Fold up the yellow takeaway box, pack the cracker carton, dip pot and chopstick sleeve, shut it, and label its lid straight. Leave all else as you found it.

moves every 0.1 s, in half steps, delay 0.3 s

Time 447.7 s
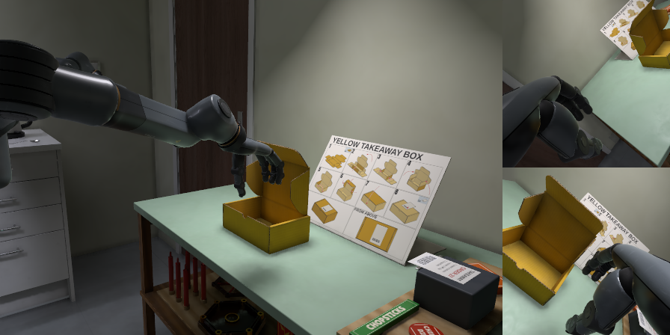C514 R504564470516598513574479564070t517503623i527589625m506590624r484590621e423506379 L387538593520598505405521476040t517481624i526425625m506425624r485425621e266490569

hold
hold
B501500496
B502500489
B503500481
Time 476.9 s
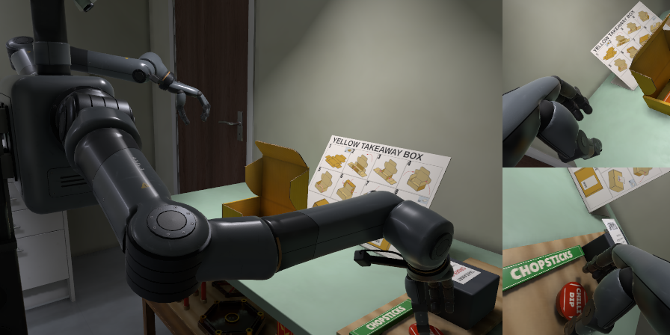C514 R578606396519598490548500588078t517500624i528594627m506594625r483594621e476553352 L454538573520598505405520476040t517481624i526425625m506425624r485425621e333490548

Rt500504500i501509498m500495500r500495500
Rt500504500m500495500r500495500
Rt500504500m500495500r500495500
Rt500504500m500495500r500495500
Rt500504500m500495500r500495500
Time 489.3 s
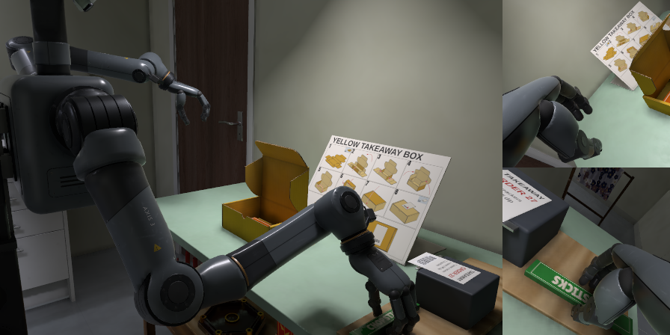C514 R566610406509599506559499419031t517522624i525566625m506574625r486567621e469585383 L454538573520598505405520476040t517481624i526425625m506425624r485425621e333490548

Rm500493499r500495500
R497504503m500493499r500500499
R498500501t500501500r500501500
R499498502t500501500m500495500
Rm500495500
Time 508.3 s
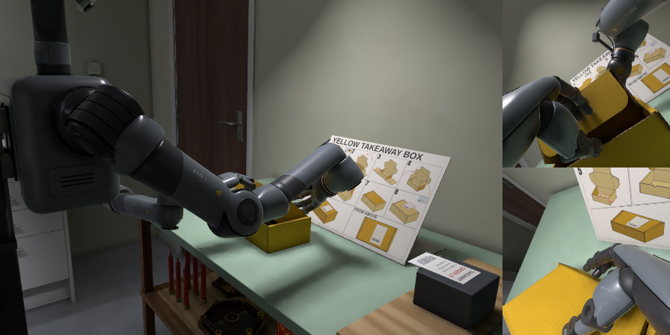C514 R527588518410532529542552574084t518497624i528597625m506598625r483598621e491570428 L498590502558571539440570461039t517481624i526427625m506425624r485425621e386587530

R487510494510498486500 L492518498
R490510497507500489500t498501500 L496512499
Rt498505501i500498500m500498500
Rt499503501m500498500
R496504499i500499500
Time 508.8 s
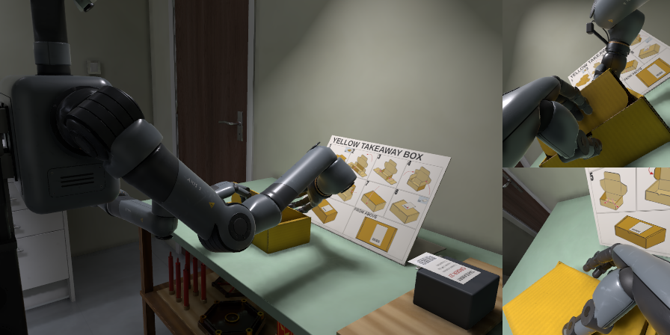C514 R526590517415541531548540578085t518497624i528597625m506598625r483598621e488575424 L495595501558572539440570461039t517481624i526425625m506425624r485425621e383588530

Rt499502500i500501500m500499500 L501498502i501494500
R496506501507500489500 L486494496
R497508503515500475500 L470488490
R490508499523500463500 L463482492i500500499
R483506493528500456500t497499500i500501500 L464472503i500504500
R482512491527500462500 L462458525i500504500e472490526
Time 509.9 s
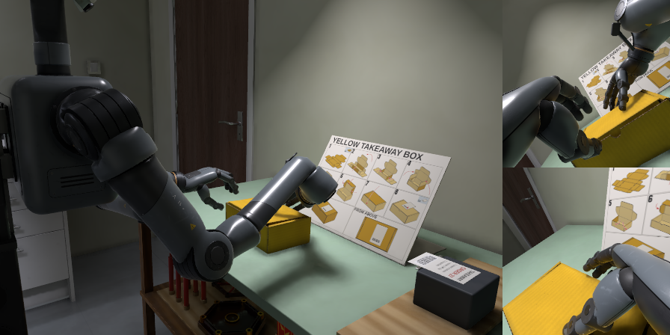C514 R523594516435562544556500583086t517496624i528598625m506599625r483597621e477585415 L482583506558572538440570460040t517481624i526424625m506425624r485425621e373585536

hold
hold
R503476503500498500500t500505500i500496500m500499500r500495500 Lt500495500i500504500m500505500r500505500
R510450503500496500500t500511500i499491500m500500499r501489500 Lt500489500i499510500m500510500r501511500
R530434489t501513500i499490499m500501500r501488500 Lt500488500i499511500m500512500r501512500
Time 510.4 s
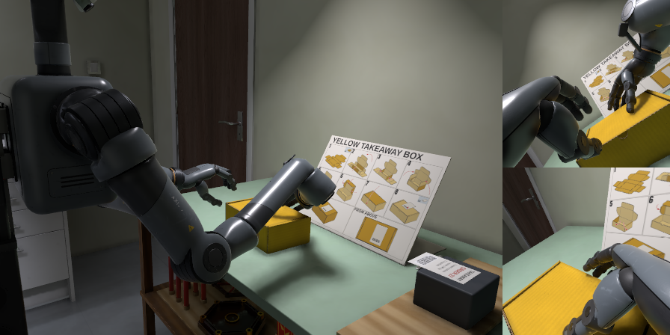C514 R523594516435562544556501583086t516495623i528597625m506599625r483597621e477585415 L482583506558572539440570460039t517481624i526425625m506425624r485425621e373585536

R547440471500500500500t500512500i499490499m500501500r501488500 Lt500488500i499512500m500512500r501512500
R558462455499506498500t500512500i499489500r501488500 Lt500498500i500502500m500501500r500505500
R558486445496512493500t500511500i499487500r501488500 Lt501490497i499506498m500503499r500505500
R553498442490522489500t500510500i499488500r501494500 Lt500497500i500504500m500503500
R549498441486530484500t500508500i500495500r500495500 L503498503497500503500t500493498i500504499m500503499r500502500
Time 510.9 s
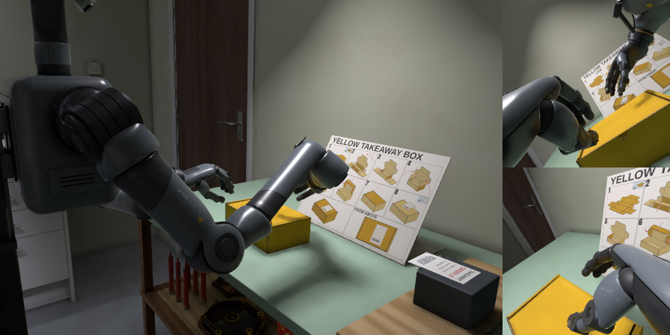C514 R534581510436563544557500582059t517514624i527580625m506599624r485578621e485580414 L482583506558572539440570460013t517468624i525438625m506438625r486440621e373585536

R545498442479540478500t500501500i500496500r500497500 L531492523484500521500t501486495i499508497m500505498
R542498443476548473500t500501500r500497500 L561484541471504540500t500501500i500499500m500500501e563498496
R542498443473556468500t500498500i500499500m500499500r499508500 L576480547464506548500t500497499i500502500m500501500e590490497
R540500444472560466500t501509498i500495499m500496500 L576480547462506550500t500505502i500498501m500499501e605480495
R537500446471564463500t500501500i500499500m500497500r500498500 L578480548461506552500t499506502i500498501e613468495
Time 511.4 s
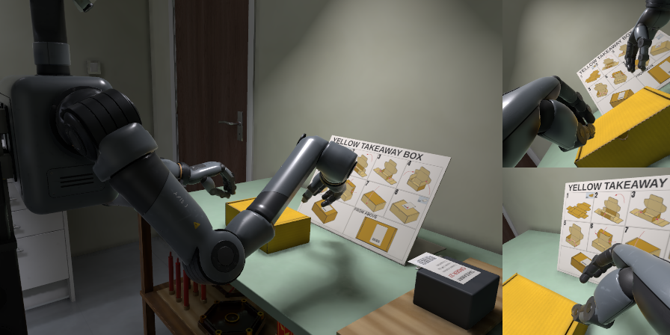C514 R548581494467581549582499557047t517521624i526570625m506599624r485571621e483581403 L491582512543586526428550452000t517458621i524443623m506442624r486442621e380585535

R535500445467568460500t500501500m500493500r500495500 L578482550461508552500t500500501i500499500m500501500
R537500446468568458500m500489501r500495500 L580484550462506550500t500503501i500499501m500500501
R541504449468566458500i500501500m500488500r500497500 L573486544465506546500t500498500i500501500m500501500e607424504
R543506447467564460500m500488500 L547488527478504529500t500503501i500500501m500499500e566442509
R544506445469562461500m500488499
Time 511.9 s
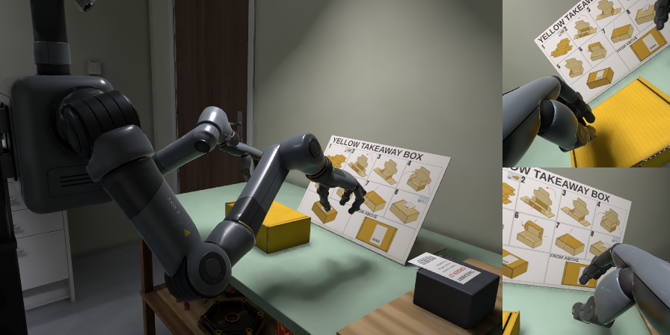C514 R559582479518594530597478508040t517524623i526569625m506591625r485572621e477585399 L508579523502600494415499447002t517461623i524442624m506443624r486442621e410575534

R546506444471556463500m500488500
R551508443473552464500t500507499i500496500m500500499
R560520438471554463500t501517496i499491498m500500499e532478527
R565534437472554466500t500499500i500501500m500496500e536474537 Lm500501500
R564542441478544473500t501500500i500501500m500495500e529476537
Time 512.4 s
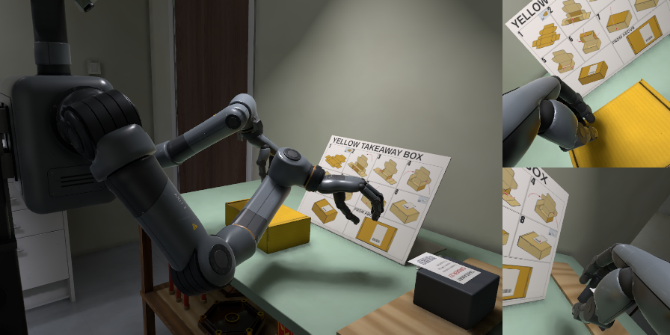C514 R574583460556580479573440467028t517527623i525567624m506575624r485570621e481583405 L513578526489598484415483450005t517464624i524442625m506442625r486442621e418568535

R553546450486530482500t499490502i500506501m500496501
R529530469492514490500
R509510488499504498500
hold
hold
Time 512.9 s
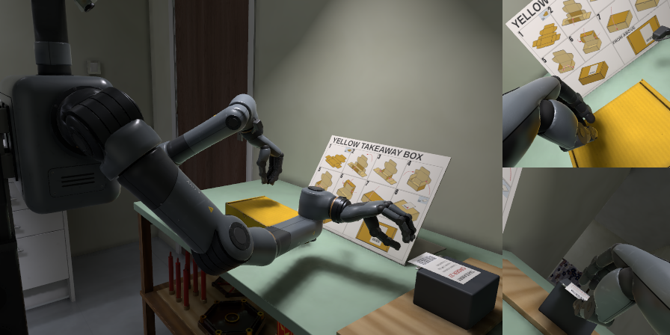C514 R587592447558564450549423459028t517526623i526569624m506571625r485570621e488578413 L513578526489598484415483450005t517464624i524442625m506443624r486442621e418568535

hold
hold
R508506479500498500500
R517510461498494499500
R521508462
R521504475
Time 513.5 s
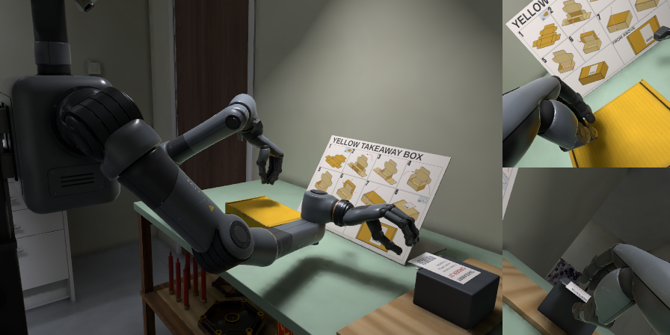C514 R587592446558565451550424458030t517524623i526570624m506570625r485570621e487578412 L513578526489598484415483450005t517464624i524442625m506443624r486442621e418568535

R514502487
hold
hold
hold
hold
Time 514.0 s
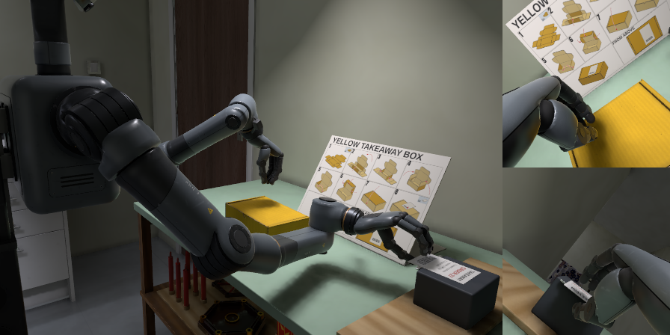C514 R592594439560564452550423460030t517524623i526570624m506570625r485570621e488577408 L513578526489598484415483450005t517464624i524442625m506443624r486442621e418568535

hold
hold
R498500501
hold
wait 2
Rt500505500i500496500m500495500r500495500
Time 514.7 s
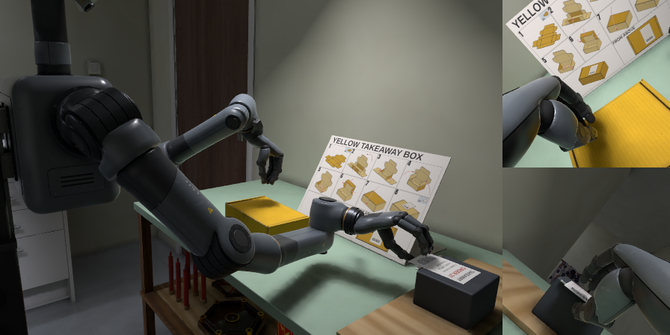C514 R592594439560564452550423460030t517524623i526570624m506570625r485570621e488578408 L513578526489598484415483450005t517464624i524442625m506443624r486442621e418568535

hold
Rt500505500i500496500m500495500r500494500
Rt500504500i500496500m500495500r500494500
Rt500503500i500496500m500495500r500494500
Rt500503500i500495500m500494500r501494500
Rt500504500i500495500m500495500
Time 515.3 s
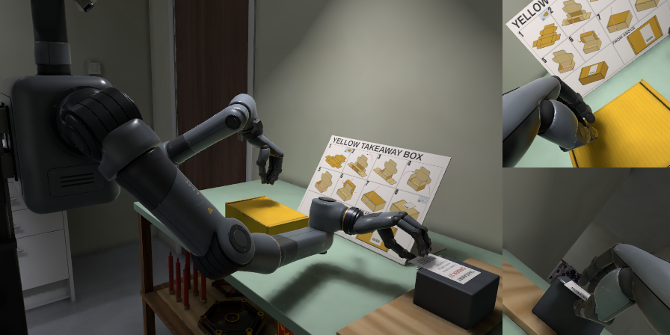C514 R592594439560564452550423460017t517530623i525564625m506563625r486562621e488578408 L513578526489598484415483450005t517464624i524442625m506443624r486442621e418568535

Rt500504500i500495500
Rt500504500i500496500
Rt500502499i500499499m500498499
Rt501506498i500496499m500497499
Rt501500500i500499500m500499500
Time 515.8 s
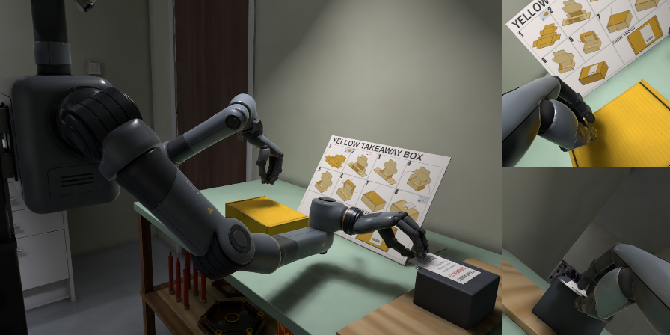C514 R592594439560564452550423460006t517535623i524558625m506557625r487557621e488578408 L513578526489598484415483450005t517464624i524442625m506443624r486442621e418568535

Rt500503500i500498500m500499500
Rt501507498i500496499m500498499r500494500
Rt501509498
Rt500506498
Rt500504499i500497499
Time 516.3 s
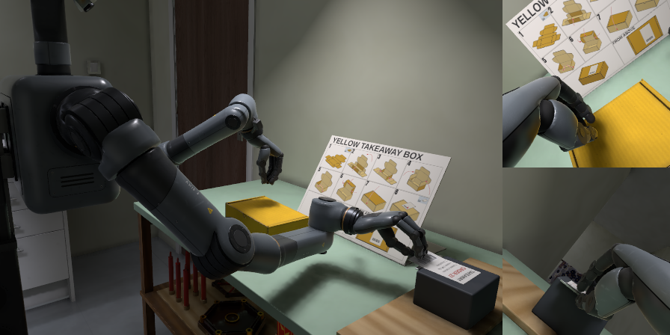C514 R591594439560564452550423460000t517539623i524555624m506555624r487554621e488578408 L513578526489598484415483450005t517464624i524442625m506443624r486442621e418568535

Rt500502499i500498499
Rt500501500i500499500m500499500
Rt500501500
Rt500501500m500500501
Rt500499500i500501500
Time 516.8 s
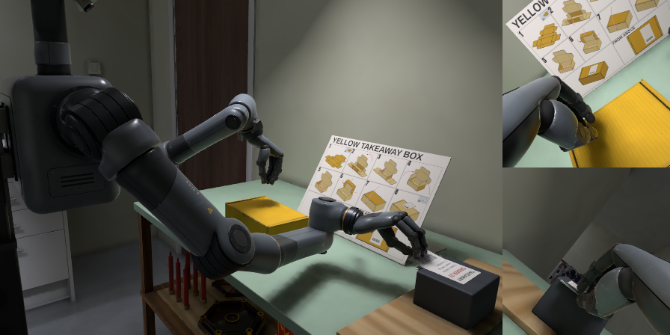C514 R592594439560564452550423460000t517539623i524555624m506555624r487552621e488578408 L513578526489598484415483450005t517464624i524442625m506443624r486442621e418568535

hold
Rt500502499i500500499m500500499r500499500
Ri500499499
Ri500498500m500499500
Rt500503500m500499500r500498499
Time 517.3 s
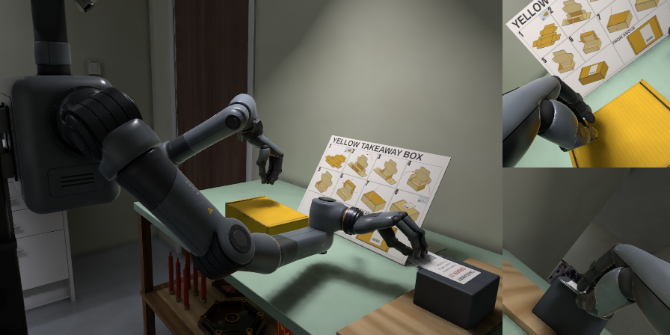C514 R592594439560564452550423460001t517538623i524556624m506555625r487551621e488578408 L513578526489598484415483450005t517464624i524442625m506443624r486442621e418568535

hold
Rt500504499
Rt500505498i500498499m500499499
Ri500497499
Rt501506498m500498499
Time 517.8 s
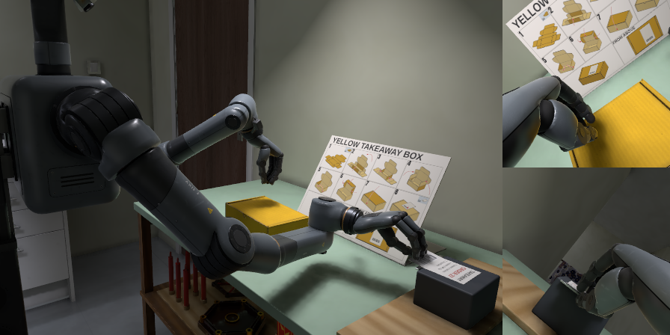C514 R591594440560564452550423460000t517538623i524555624m506554624r487550621e488578408 L513578526489598484415483450005t517464624i524442625m506443624r486442621e418568535

R501500498
Ri500497499
hold
hold
R498486501
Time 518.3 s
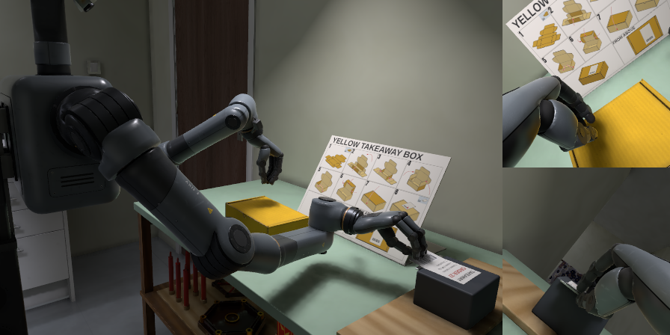C514 R591594439560564452550423460000t517539623i524554624m506554624r487550621e488578408 L513578526489598484415483450005t517464624i524442625m506443624r486442621e418568535

R495466505
R486450513500496500500t500506498i500496499m500499500
R476436519500490500500 L498498501498500499500
R467424522500482500500
R462422527500476500500m500498499e496500460 L500500500
R473450517500484500500t501506498m500497499
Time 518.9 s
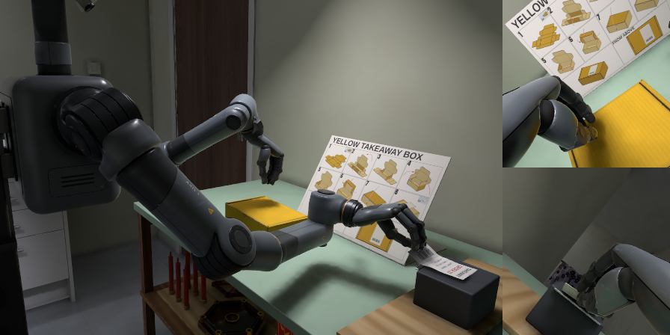C514 R590586441560564453551423461000t517540622i524553624m506554624r487549621e488578405 L513578526489598484415483450005t517464624i524442625m506443624r486442621e418568535

R490482506t501507498i500496498
hold
hold
hold
hold
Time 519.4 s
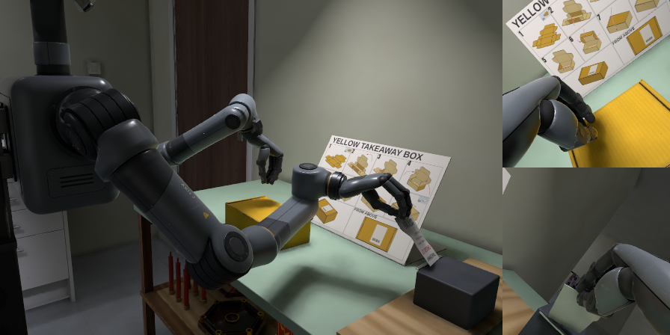C514 R584573446566564461556424468000t517540622i524553624m506554624r487549621e487578400 L513578526489598484415483450005t517464624i524442625m506443624r486442621e418568535

hold
hold
hold
R516488486505514495500
R533478470513528491500
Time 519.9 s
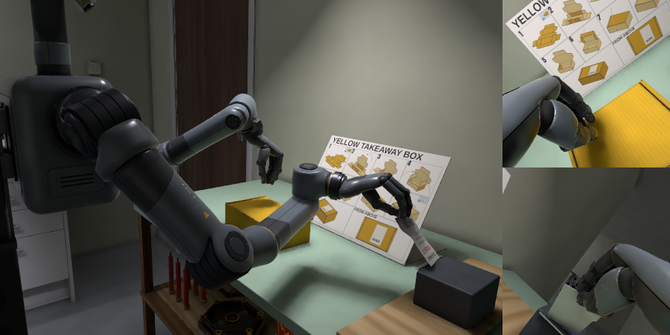C514 R584573446566564461556423468000t517541623i524553624m506554624r487549621e487578400 L513578526490598484415483450005t517464624i524442625m506443624r486442621e418568535

R541484461513530491500
R538496460510524492500
R530504467507518496500
R518510478505512497500
R506526493
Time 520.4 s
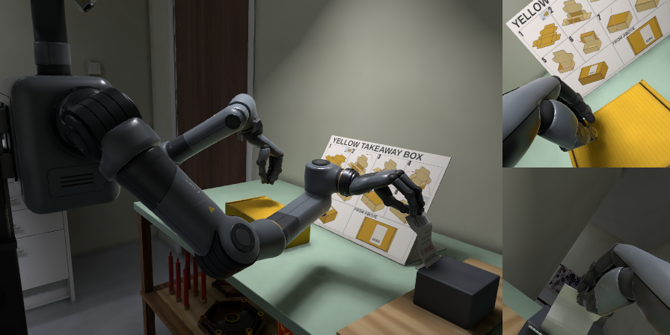C514 R590570439562564455545424453000t517541623i524553624m506554624r487549621e491575407 L513578526490598484415483450005t517464624i524442625m506443624r486442621e418568535

R497540505
R491546512
R488546515
R488544515
R488542515
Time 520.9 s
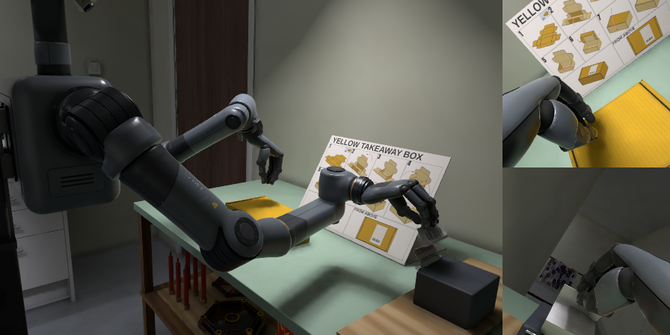C514 R593577436560564452539424448000t517541623i524553624m506554624r487549621e491575409 L513578526490598484415483450005t517464624i524442625m506443624r486442621e418568535

R490540516
R490540514
R493534511
R495526505
R497516503
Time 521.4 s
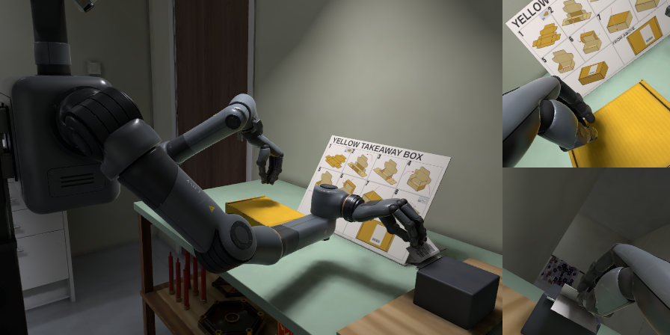C514 R590589440560564452539424448000t517540623i524553624m506554624r487549621e488577413 L513578526490598484415483450005t517464624i524442625m506443624r486442621e418568535

Rt501503499i500499500r500501500
Rt501504499i500498500r500499500
Rt501505498i500497499
Rt501506498i500496499r500501500 L500496492502504499500
Rr500501500 L504476455512520487500
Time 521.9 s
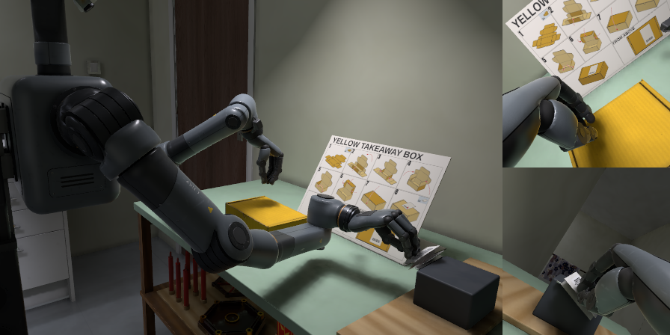C514 R589593441560564452539424448000t517542622i524553624m506552624r487550621e487578414 L513578526490598484415483450005t517464624i524442625m506443624r486442621e418568535

Rt501506498m500498499r500499500 L508454415521540475500
Rr500499500 L508446394525548469500
Ri500496498r500501500 L510448393525550467500
Rr500501500 L512456395523548469500
L515464398523548469500
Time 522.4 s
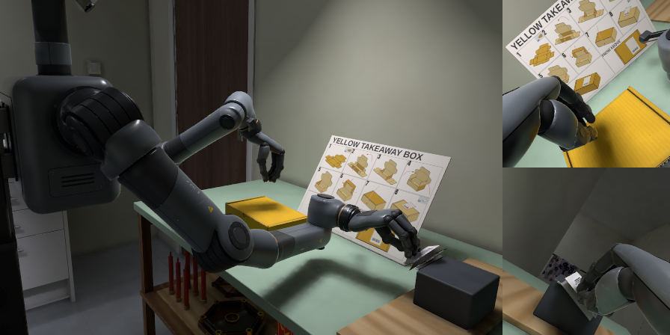C514 R589593441560564452540424448000t516542622i524553624m506552624r487549621e487578414 L515570512502600498404502471005t517464624i524442625m506443624r486442621e418568534

L516472401523546469500
Rm500499500r500499500 L518478403523544469500e511488499
L519488406522542471500e511490499
R500500500r500501500 L521498406521540468500e513490499
Rr500499500 L523504407521542468500e516474510
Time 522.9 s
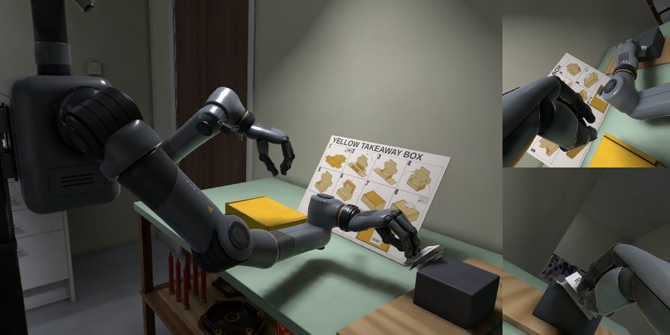C514 R589593441560564452540424448000t516542622i524552624m506552623r487550621e487578414 L520561487530595512405529513005t517464624i524442625m506443624r486442621e421566533

L524504409523544469500e518470509
Rr500499500 L527506414523544467500e519478497
Rr500499500 L528508412523546467500
L529510415525548469500
L531512415525550469500
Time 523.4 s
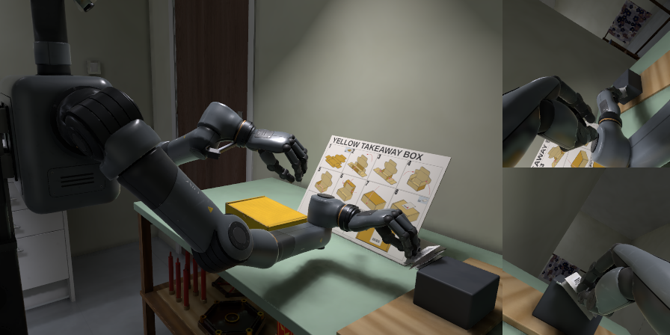C514 R589593441560564452540424448000t516542622i524552624m506552624r487549621e487578414 L528560460564576513434546559005t517464624i524442625m506443624r486442621e426561533

Rr500499500 L534514418525550469500
L533516424522548471500
L523510454513530481500
L510502486504512493500
hold
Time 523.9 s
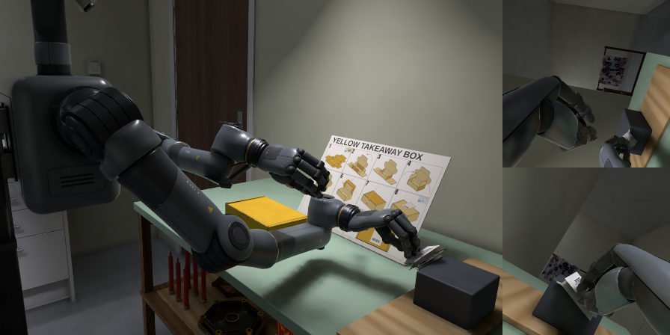C514 R589593441560564452540424448000t516542622i524552624m506552624r487547621e487578414 L537562436584554495480539590005t517464624i524442625m506443624r486442621e434553527

hold
hold
hold
Rt499494501 L500500500
hold
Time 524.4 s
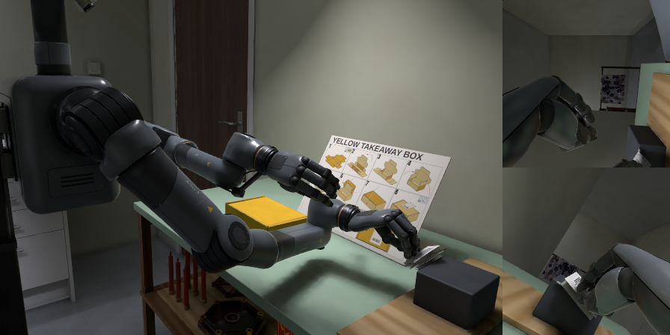C514 R589593441560564452540424448000t516542622i524552624m506552624r487547621e487578414 L538563434585552491487538592005t517464624i524442625m506443624r486442621e436552526

Rt499494501
Rt499494501
Rt499494501i500499500
Rt499494500
Rt500495500
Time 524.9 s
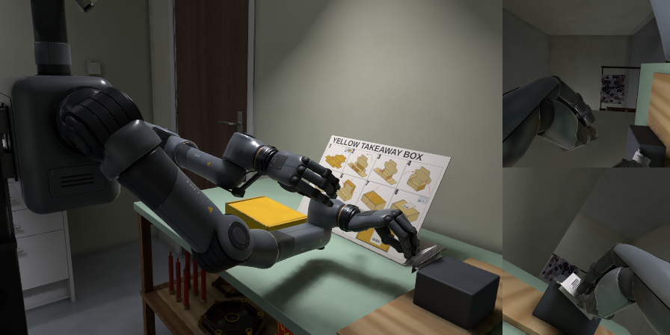C514 R589593441560564452540424448000t515536623i524549622m506551623r487547621e487578414 L538563434585552491486538591005t517464624i524442625m506443624r486442621e435552526

Rt500495500
Rt499493500
Rt498492501
Rt498491501
Rt499493500
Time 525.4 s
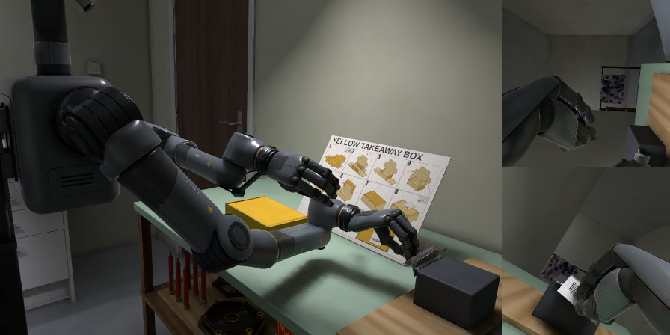C514 R589593441560564452540424448006t514527624i524549623m506551623r487547621e487578414 L538563434585552491486538591005t517464624i524442625m506443624r486442621e435552526

hold
Rt500502500
Rt501508500
hold
Rt502509499
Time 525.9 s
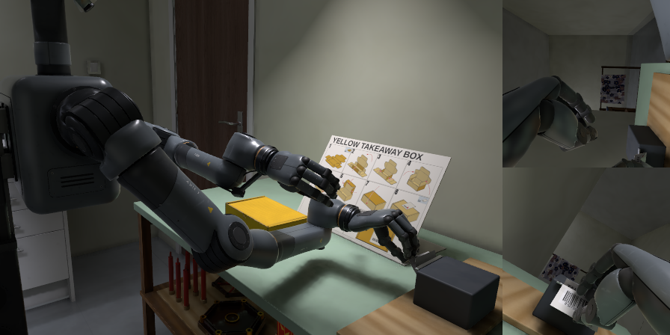C514 R589593441560564452540424448016t512517624i524549623m506551623r487547621e487578414 L538563434585552491486538591005t517464624i524442625m506443624r486442621e435552526

Rt502508499
Rt501502500
Rt500498500
Rt499495500
Rt499497500
